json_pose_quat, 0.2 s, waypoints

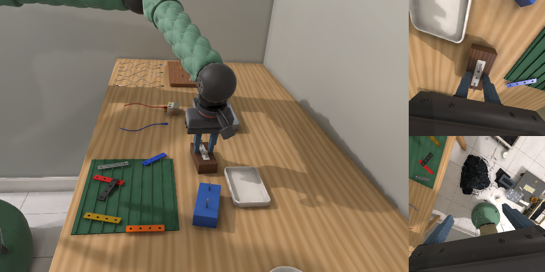R 641 18 268, 0 0 -100, 0 -100 0, 110. L 904 470 44, -22 15 -96, -57 -82 0, 28. Camera 1376 -110 498, -55 68 -49, 74 66 8
{"right": {"position": [0.641, 0.018, 0.268], "rotation": [0.001, 1.000, 0.000, -0.001], "gripper": 0.110}, "left": {"position": [0.904, 0.470, 0.044], "rotation": [0.038, -0.945, 0.298, 0.128], "gripper": 0.028}}

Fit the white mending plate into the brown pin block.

{"left": {"position": [0.905, 0.471, 0.050], "rotation": [0.039, -0.945, 0.298, 0.127]}}
